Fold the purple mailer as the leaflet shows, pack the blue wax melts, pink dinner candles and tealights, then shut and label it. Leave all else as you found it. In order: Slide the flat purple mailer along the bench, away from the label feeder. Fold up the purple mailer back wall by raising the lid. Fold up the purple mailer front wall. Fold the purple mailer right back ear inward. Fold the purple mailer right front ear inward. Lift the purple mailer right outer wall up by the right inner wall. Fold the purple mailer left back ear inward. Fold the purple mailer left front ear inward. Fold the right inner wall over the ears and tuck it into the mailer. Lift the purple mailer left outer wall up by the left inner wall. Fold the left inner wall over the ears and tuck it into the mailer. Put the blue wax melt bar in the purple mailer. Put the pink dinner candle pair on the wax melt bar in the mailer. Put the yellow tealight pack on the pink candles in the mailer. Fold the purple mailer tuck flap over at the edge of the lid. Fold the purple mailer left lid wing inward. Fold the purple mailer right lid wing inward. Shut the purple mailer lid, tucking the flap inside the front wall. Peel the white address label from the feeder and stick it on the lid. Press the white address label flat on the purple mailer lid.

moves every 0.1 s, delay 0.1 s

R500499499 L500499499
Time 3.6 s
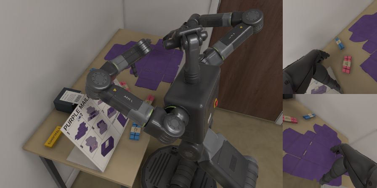C546 R546704556500600500411500545096t515488623i521606624m504606625r487607622l472604602e635635511 L476698486500600500589500455096t515512623i521394624m504394625r487393622l472396602e454650409

R500496499 L500497499
R500491499e506502504 L501491499e504490499
R501483498501500501500e510499507 L501483498e506481497
R501476498e511492510 L501475498501500501500e509472495
R502471498e509486510 L501471498e510470495
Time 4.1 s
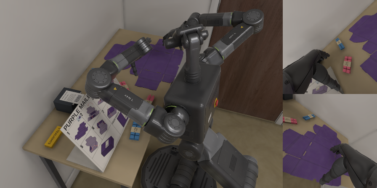C546 R546700556499600500411499545096t515488623i521606624m504606625r487607622l472604602e638634513 L477694486500600500589500455096t515512623i521394624m504394625r487393622l472396602e456644408

R501467499e507484509 L501467498e510468495
R499470499e506483508 L500470499e509471496
R499474499e504482508 L499474499e508473497
R499476499e503481508 L498477500e508474497
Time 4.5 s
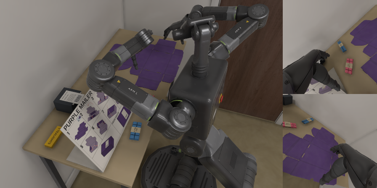C546 R547688555499600500411499545096t515488623i521606624m504606625r487607622l472604602e640628516 L477682486499600500589501455096t515512623i521394624m504394625r487393622l472396602e459633406

R499475500e503480507 L498476499e507474497
R499475499e503480507 L499476499e507475498
R499476499e502480507 L500477499e506475498
R499475499e502480506 L499476499e507474498
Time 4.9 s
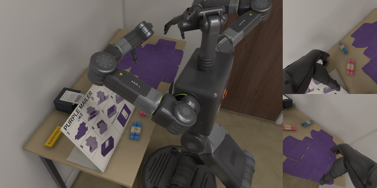C546 R547679556499600500411499545096t515488623i521606624m504606625r487607622l472604602e642620518 L477673486499600500589501455096t515512623i521394624m504394625r487393622l472396602e462623404

R499477499e501480506 L499477499e506475499
R499476499e501480506 L498476499e506475499
R498476500e501479506 L498477500e505474499
R498476500e500478506 L499477500500500499500e505474500
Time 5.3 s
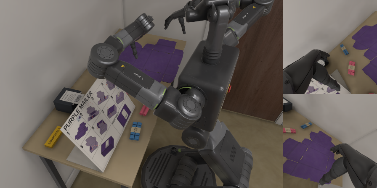C546 R547671556499600500411499545096t515488623i521606624m504606625r487607622l472604602e642612520 L477665486499600500589501455096t515512623i521394624m504394625r487393622l472396602e464613403

R499480500500500499500e500478506 L499481499e504476500
R499486499e500484505 L499487499e503483501
L498494499
hold
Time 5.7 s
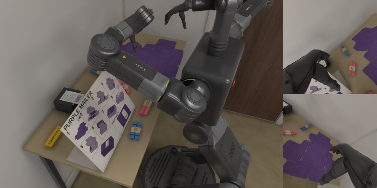C546 R547664556500600500411500545096t515488623i521606624m504606625r487607622l472604602e642606522 L477658486500600500589500455096t515512623i521394624m504394625r487393622l472396602e464607403

hold
hold
hold
R499498499
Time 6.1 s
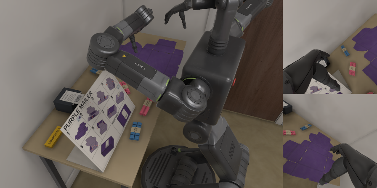C546 R547664556500600500411500545096t515488623i521606624m504606625r487607622l472604602e642606522 L477658486500600500589500455096t515512623i521394624m504394625r487393622l472396602e464607403

hold
R497499500
R495499502501498500500
R491499504502497500500
R487499505503496500500e493511513
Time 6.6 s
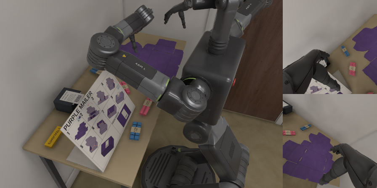C546 R545664557500600501410499543096t515488623i521606624m504606625r487607622l472604602e641607524 L477658486500600500589500455096t515512623i521394624m504394625r487393622l472396602e464607403

R482499507504495501500e491515517
R478499509505493501500e488518520
R475499511506492501500e485520522
R471500511507492502500e481523524
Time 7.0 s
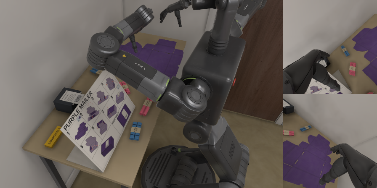C546 R538664560499600507407496536096t515488623i521606624m504606625r487607622l472604602e637613531 L477658486500600500589500455096t515512623i521394624m504394625r487393622l472396602e464607403

R467500512507492503500e479527525
R463500512508492503500e475529526
R461501512508493503500e471533526
R458500512508493504500
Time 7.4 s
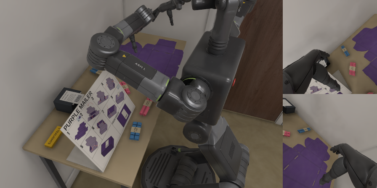C546 R525665566494599516404490525096t515488623i521606624m504606625r487607622l472604602e628624541 L477658486500600500589500455096t515512623i521394624m504394625r487393622l472396602e464607403

R456501512507494505500
R455502512507494505500
R454503511507495506500
R453505509506497506500e457544512
